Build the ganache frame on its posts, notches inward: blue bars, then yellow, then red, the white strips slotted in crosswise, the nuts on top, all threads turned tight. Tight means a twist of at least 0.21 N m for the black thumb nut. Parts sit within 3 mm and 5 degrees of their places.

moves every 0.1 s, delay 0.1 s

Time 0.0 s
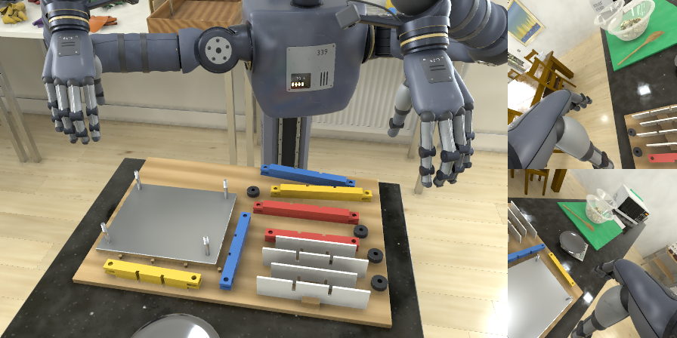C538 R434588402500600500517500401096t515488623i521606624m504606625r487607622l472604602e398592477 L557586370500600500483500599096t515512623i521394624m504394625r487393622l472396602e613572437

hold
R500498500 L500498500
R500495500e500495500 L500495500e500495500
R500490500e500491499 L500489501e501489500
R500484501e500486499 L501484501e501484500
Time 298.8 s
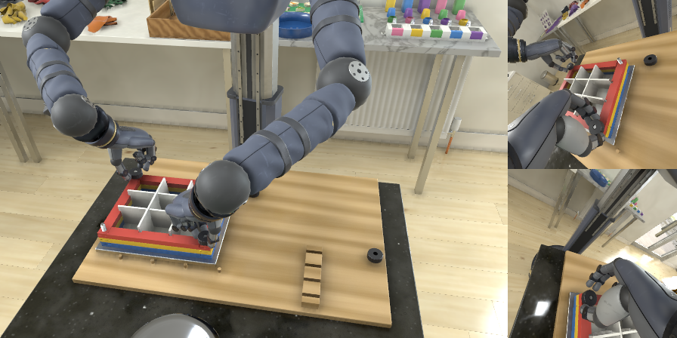C538 R435638427500600500554500584030t515524624i523569625m506569625r490541565l478539559e388581472 L478638379499600499542500409019t518472624i524438625m506439625r490458556l478458551e531579413

Rt500501501 L494501503501532499500t497472490i498512496r500499500
L494501503501516500500
Rt500501500 L494501503500506500500
Lt495472490m499510496
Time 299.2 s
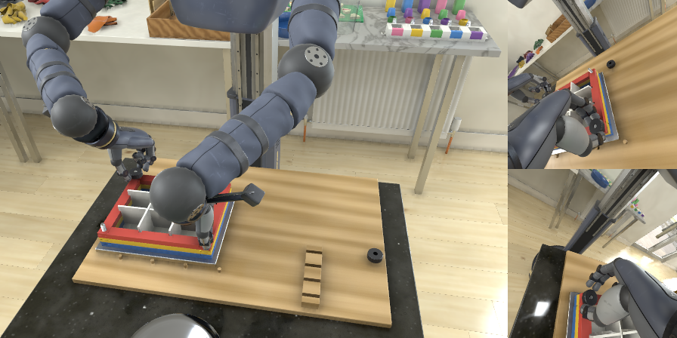C538 R435639427500600500554500584030t515524625i523569625m506569626r490540565l478539559e388581471 L478638379499600500506500400019t519472624i524437625m506439625r490457556l478458550e523575413

hold
Ri501496501m500494500 L493501503501499499500t496484495i499507498m500506498
R498500500500501500500 L494501503501497500500t500499500i500501500m501501500
R499500500500502500500i500495500m500494500 L494501503500489500500t501502500i500499500m501499500
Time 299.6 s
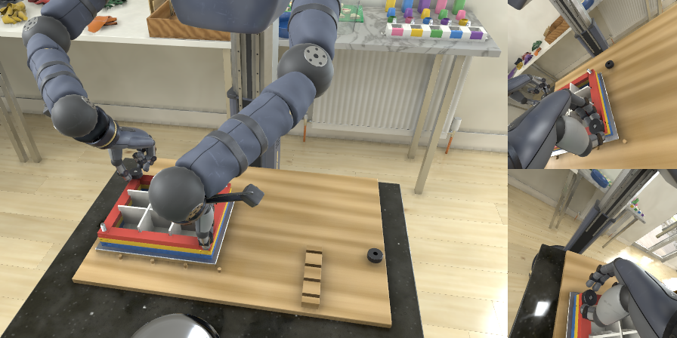C538 R435639427500600500555500584027t515524624i524567626m506567626r490540566l478539559e388581472 L478638379500600500507500400019t519472624i524437625m506439625r490457556l478458550e523575413

R499500500500503500500i500493500m500494500 L495501503500475500500t500502500i500497500m500497500
R499500500500504500500i500493499m500499499 L498501502500460500500t499502500i499497500m500495500
R499500500500506500500i500494500 L501501501501449500500t499501500
R499500500500513500500t500501500i500498500m500496499e491500507 L502501501501442500500t500500499e559523517
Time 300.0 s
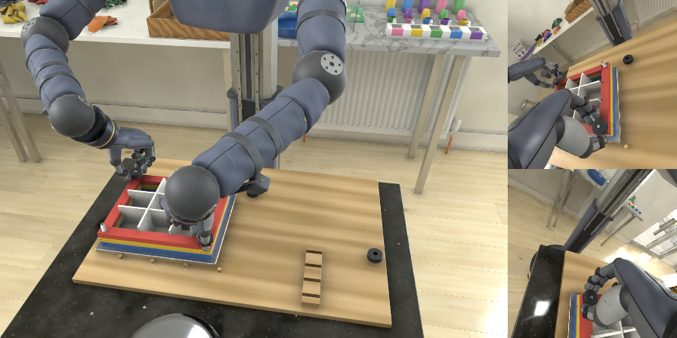C538 R435639427500600500559500581023t515524624i524560626m506565626r490540566l478539559e387582473 L476639379500600499548499412028t519478625i524433625m506435625r490457556l478458550e538583415

R499500500500526500500t501508498i499496498m500493498 L502500501501440500500t501498499i500499500m500499500
R499500500500539500500t501515497i498493497m499490497r500500497l501500498 L500499501500441500500
R499500499499547500500t502519495i498490496m499488495 L499499502500443500500
R498500499499550500500i498491497m499488495l501500497 L498499502500444501500e526529534
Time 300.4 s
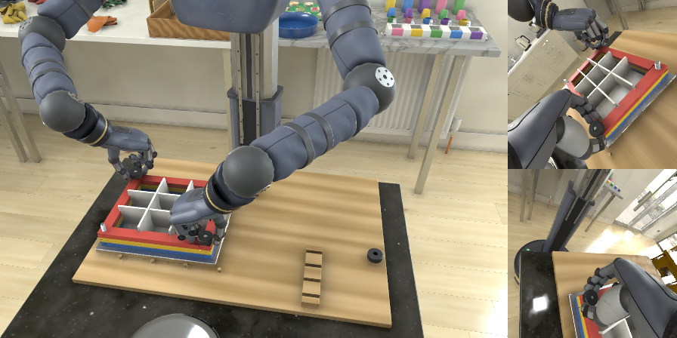C538 R435639428499600500587500549019t515528624i524559625m506564626r490540564l479539558e379585483 L477639379501600500598499479030t518478624i523432625m506434625r490457556l478458550e560590424

R498499498499551499500t501516496m500487495r500500497 L499500501500445501500t501497500e507541541
R497499498500552499500l500500498 L501501499500444500500e496538537
R496500498500553500500r499500497l500500498 L501500498500443499500t500498500m500498500r500501502l500501501
R496500498499553500500m499486494r499500497l500500498e495518540 L500500499499443499500t498500500l501503503
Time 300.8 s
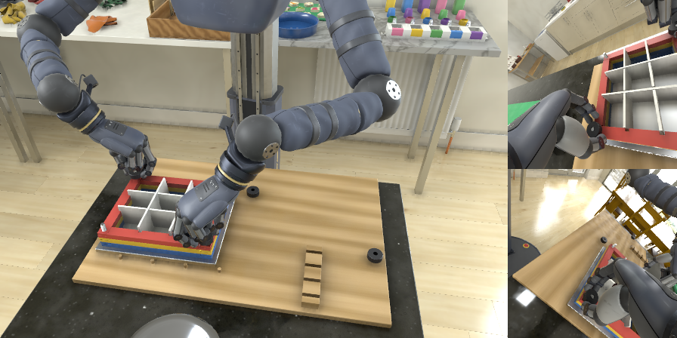C538 R436639428500600501597500477018t515529624i524559625m507565627r491540561l479539555e371588499 L478638379500600501582500557028t519476624i523432625m506434625r490457556l478458550e560604439

R496499498499554500500e514537542 L499500499499441499500t497500500i500499500m500498500r500502506l500502505
R495499498499556500500t501514495r500501497l500501498e525542537 L499500499499440499500t497500500r500501504
R493500499500558500500e529537527 L499500499500448499500m500499500l500499504
R493500499500558501500e535533517 L499500500500460499500t498500500r500500502l501500504
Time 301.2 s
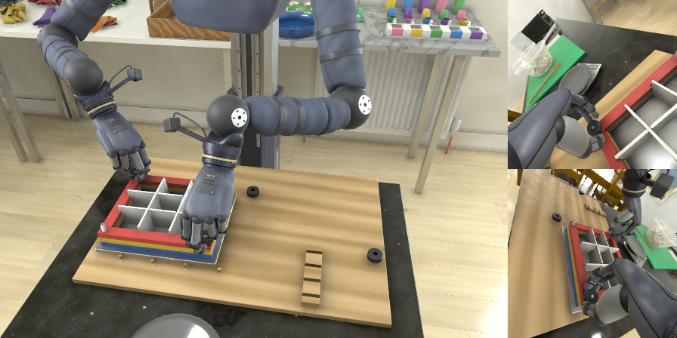C538 R436639427501600501553500415018t516529624i524560626m507565627r490541558l478540553e379604513 L478638379499600500513500599029t516475624i523431625m506432625r490459561l478461555e544614447

R493499499500558501500t500513496i497488496r500501499l500501499 L499499501500477498500r500500502
R492499500500557501500 L499499501500491498500r500500502
R492499501500550502500 Lr500500502l500500501
R493499501500540502500t496514496r500501499l500501499 Lr500500502l500500501
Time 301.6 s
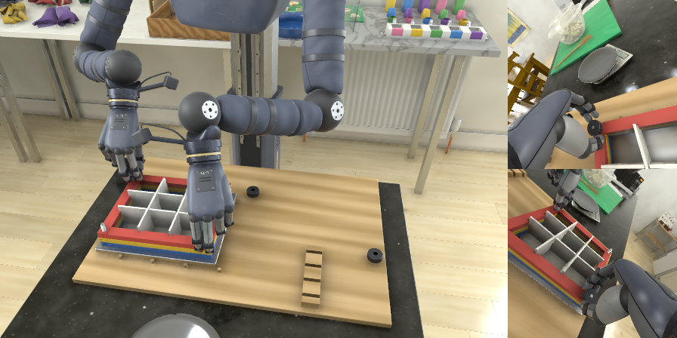C538 R436639426502600500475500403018t518528624i524561626m507564626r490542557l478541552e399616513 L478638378500600500484500599029t515476624i523431625m506431625r490459564l479461559e537614447

R493499502500524501500
Rt495516495i498490496m499489495r500501499
Lr500501501
L499499502
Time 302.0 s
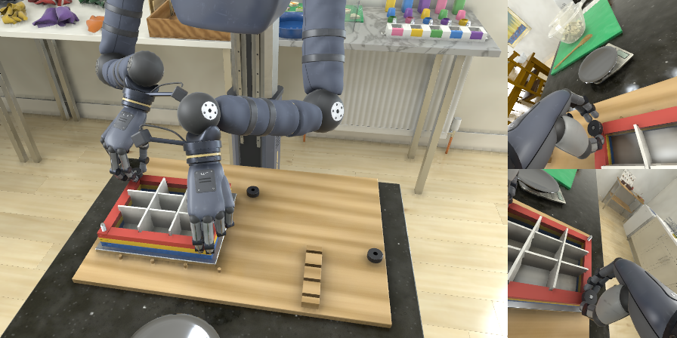C538 R436639426501600499449500414018t518527624i524560626m506563626r490543556l478542551e406618512 L478638378500600500484500599029t515476624i523431625m506431625r490459565l479461560e537614447

Rt496513496i498492497m500491496 Lt500497500i500503500m500503500
R494499503501499501500t498505499i499497499m500497499 Lt500496500i500505500m500505500
R494499503501495501500t500499500i500501500m500501500 L498500502499501500500t500496500
R494499503500482501500t500498500i500502500m500502500 L498500501499502500500t500501500i500505500m500505500
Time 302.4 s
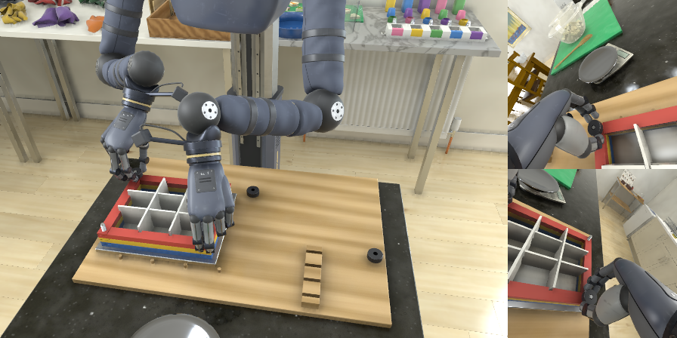C538 R436639426501600500451500413020t518527624i524560626m507563626r490543556l478542551e405618512 L478638378500600500485500599024t515474624i523434625m506434625r490460566l479461560e538614448

R495499502500468501500t499497500i500502500m500503500e462486508 L498499501500503500500i500505500m500499500
R497500501500455501500t499496500i499502500m500504500e450477507 L498499501500505500500i500505500
R499500501500447500500i499501499m500504500 L499500501500509500500t501496499i500502499m500503499
R501500502500443499500t500499500 L500500501500520500500t501488498i499504498m500507498r500499498l500500498
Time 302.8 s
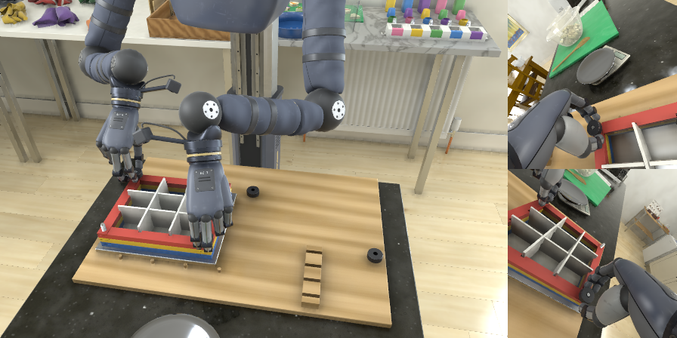C538 R434639426499600500500500400028t518523624i525566626m507567626r490543556l478542551e387609514 L477638379500600500491500600024t515475624i524438626m506433626r490460566l479461560e540614447

R502500502500442499500t500502500 L500500501500533500500t502482496i499507497m499510497r500500497l501500497
R501499501500443500500 L500500501500545500500t501488497i499505498m500508497r500500497
R500499500500445499500i499496499e484475473 L500500500501552500500t500488497m500508497r500500497l501499497
R500499499500445499500i499496499 L500500500501555501500t499486496i499505499m500509497r500500497
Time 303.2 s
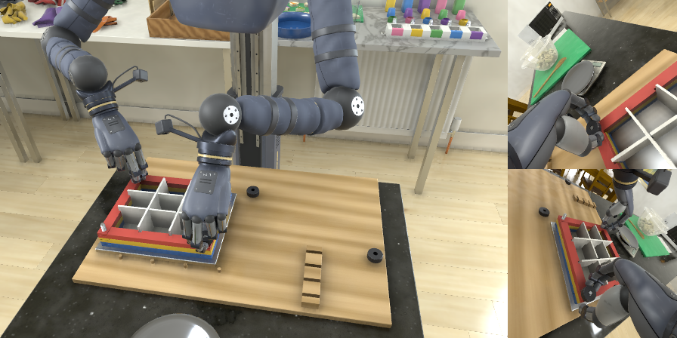C538 R434639427498600500573501432030t518524624i525568626m507569626r490543556l478542551e374596507 L477639379501600500543500591018t517471624i523440625m506435625r490460563l479461557e555609443

R500500500500445499500i499495499 L500500500500556501500t499484495i499506498m500510496r500500497l500500498
R500499500500445499500 L499500499500556501500m500509497r500500497l500500498
R500500500501446499500i500496499 L499500498500554501500t499483495i499505498l500500498e497478475
R500500499501446500500 L498500498501555501500i499504499m499508497r500499497l500499498
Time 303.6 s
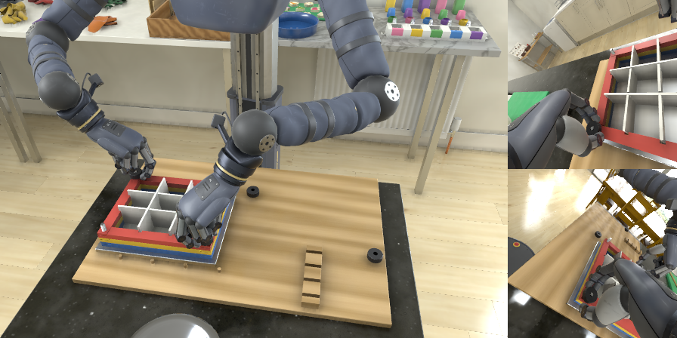C538 R435639427500600500600500505028t518524624i524565625m507569626r490543556l478542551e378591490 L478639380501600500595499531018t517472624i523441624m507437625r490460560l479460554e562598432

R500500499500445500500i500498500 L497500498501557501500
R500500499500448500500 L497500498500559501500t497482495l500499498
R499500499501457500500i500502501r500500501 L496501498500560501500t495482495m500506498r499499499
R499500499501471500500i500504501m500501500l500499501 L495501499500560500500
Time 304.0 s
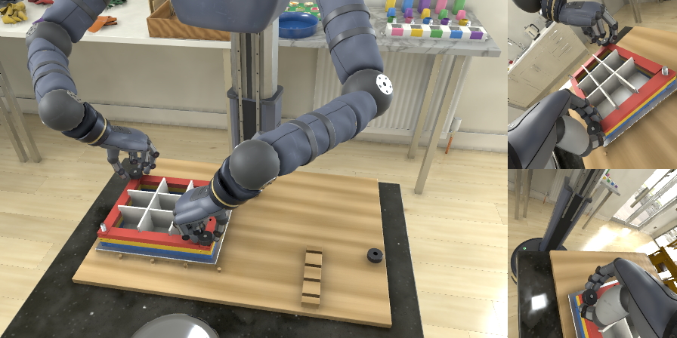C538 R435639427500600499569500573027t518524624i524563625m507569626r490543556l478542551e388585474 L478639380500600499587499451018t520472624i523440625m506438625r490459557l478459552e547589421

R498500499500487500500t499500500i500506500r500499502 L493500499500559500500t493482494r500499499l500499499
Rr500499502 L492500499501554500500
Rl500500501 L491500500501545500500t497483495i499506498m500507497r500498499
Rr500500502l501500501 L491500501500531500500
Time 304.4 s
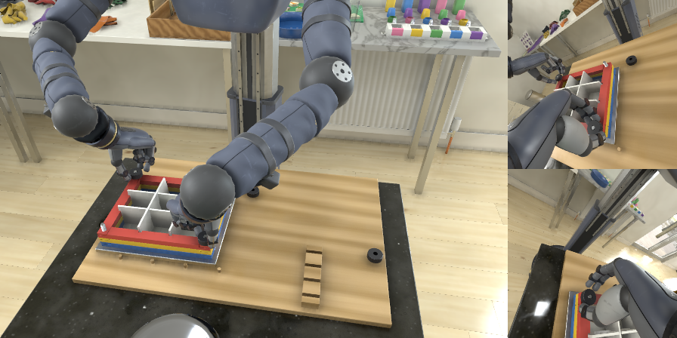C538 R435639427500600500554500584030t517524624i524569625m507570626r490542558l478541552e390584472 L479639379500600500525500403018t520472624i523439625m506437625r490458556l478458551e525579414

Rt499500500r500500502l501500501 L491500501500515500500
Rr500500503l501498503
Rt498500500m500499499r500500504l500499503
hold
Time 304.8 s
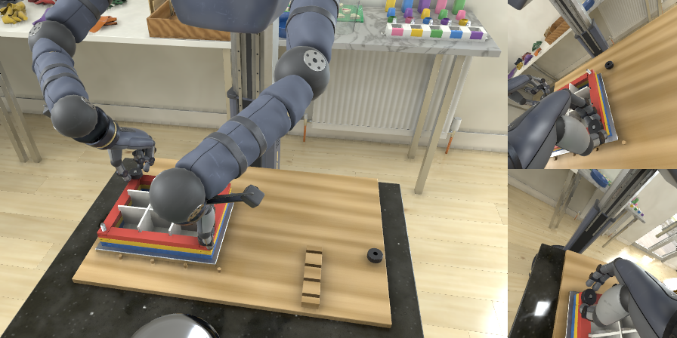C538 R435639427500600500555500584030t516524624i524570625m507570626r490542560l478540554e390584472 L479639379500600500506500400017t523471624i524439625m506438625r490457556l478458551e521577414

Rl500500502
R498501500t500504500i500496500m500496500r500499504l501499504 L492500501t494488497i499506498m500505498
Rt500505500m500496500 L492500501500498501500t498496499i500502499m500502499
R498501500500501500500t500505500i500496500m500495500 L493500501500493501500t500501500i500499500m500499500
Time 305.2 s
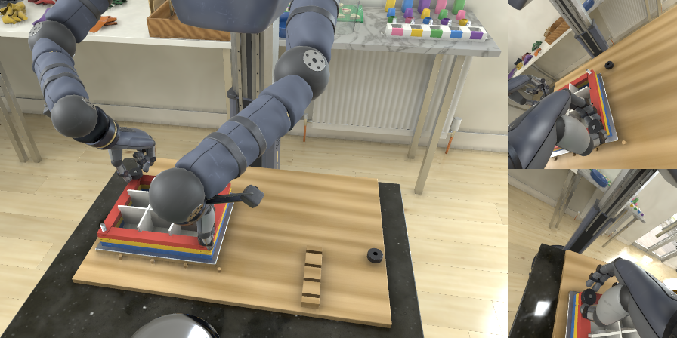C538 R435639427500600500555500584026t515525625i524567625m507566625r490541566l479539559e390584472 L478639379500600500507500400018t524471624i524438625m506438625r490457556l478458551e522577414

R498501500500502500500t500499500i500496500m500495500 L493500501500480500500t499502500i500498500m500498500
R499500500500503500500i500496500m499500500 L495501501500466500500t498503500i499498500m500496500
R499500501500505500500i500495500 L499500501500453500500t497502500i499498500m500496500
R499500500500509500500t500503500i500499500m500498500 L501500501500444500500e557529517
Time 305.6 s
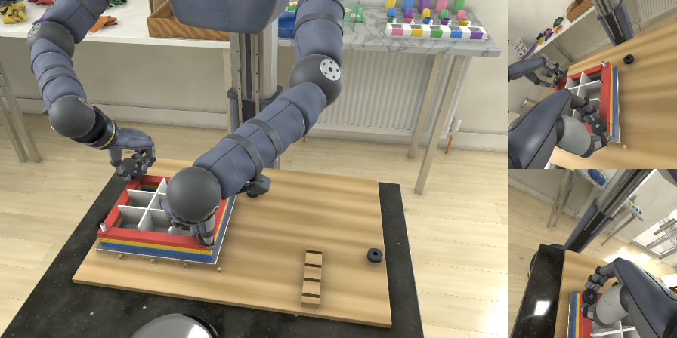C538 R435639427500600500559500581024t515525625i524563626m506566625r490541566l479539559e389585473 L476639379500600500550500413028t524478624i524435625m506434625r490457556l478458551e533584416

R499500500500522500500t501510498i499497499m500494498r500500499l500500499 L502500501500440500500
R499500500500535500500t501517496i498494498m500491497r500500497l500500497 L502499502500440501500t500497499
R499500500500544500500t502519495i498491497m500489496l501500497 L501499501500441501500t500497499
R498500500500550500500t502517495r500500497 L499499501500442500500e530526534
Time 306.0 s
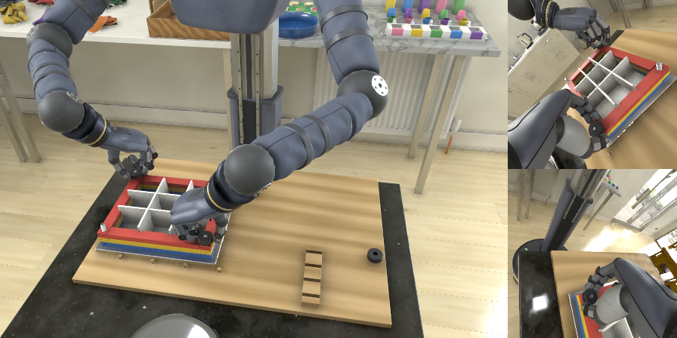C538 R435639427499600500588500547020t514529624i524563625m506565626r491541564l479539557e383589482 L477639379500600500598499482027t523476624i523434625m506433625r490457556l478458551e556595427

R498500500499553499500t503516496r500500497l501501498 L499499500500443500500t501499500e510534540
R498500500499553499500t504517495m499487495l500500498 L500500500500442500500t498499501i500497500m500498501r500502502l500501502e499534539
R497500500500553500500r499500497l500500498 L501500500500442500500t495500501r500501504l500501503
R497500499500554500500r499500497l500500498 L501500499499442500500t494500501r500502507l501502506e478527530
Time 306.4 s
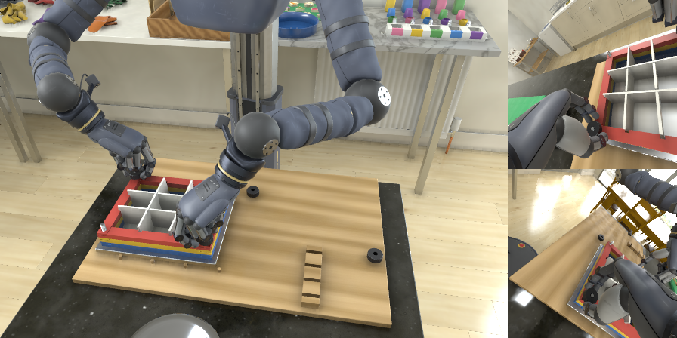C538 R435639427500600501596500472019t512530624i524562625m507566626r490540561l479539555e375594500 L478638380500600501579500562028t521475624i523432625m506432625r490458558l478459552e558607442

R497500499499554500500t506516495i498491497l500501498e499515536 L501500498499442499500t495500500m500499500l501501503
R496499499499554500500t507516495r500501497l500501498e513525533 L500501499500442499500t497500500r500500504l501503504
R495499499500555500500e524531526 L499500500500448499500t498500500r500500502l501501503e457511511
R494499499500556501500t510516495m499485494r500501498l500501499e533532519 L499500501500458498500r500500502e469502498
